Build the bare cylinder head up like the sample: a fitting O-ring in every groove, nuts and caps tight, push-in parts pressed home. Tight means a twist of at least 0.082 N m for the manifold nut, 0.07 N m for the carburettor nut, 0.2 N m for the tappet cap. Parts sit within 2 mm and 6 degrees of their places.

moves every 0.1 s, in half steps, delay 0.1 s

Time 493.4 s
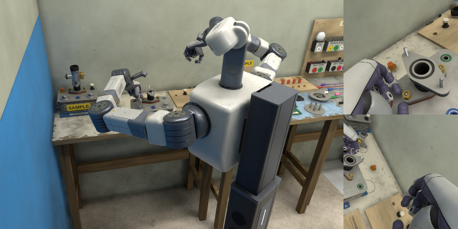C530 R529642621501600501423500563012t517528607i517566608m507544574r490540566l479539559e624628615 L466692610534594501499501400005t517467606i518438608m507457574r490460566l478461559e441652503

L541498507498490500500t500502501i500499500
L527496519498480498500
R510498500 L521496518500484498500
Lt500501500
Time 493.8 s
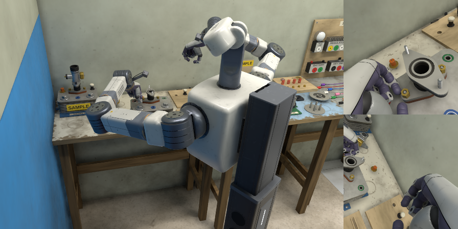C530 R529642621501600501423500563012t517528607i517566608m507544574r490540566l479539559e624628615 L468691611535594503508500400006t517468606i518438607m507457574r490460566l478461559e441652503

hold
hold
hold
hold
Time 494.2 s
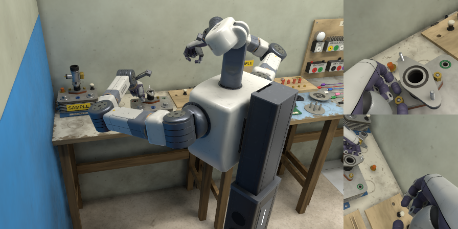C530 R529642621500600501423500563012t517528607i517566608m507544574r490540566l479539559e624628615 L469691612534594504509500400007t517469606i518437608m507457574r490460566l478461559e442651504

hold
L502500500500496500500
L500500500500490500500
L498500500500482502500e493488495
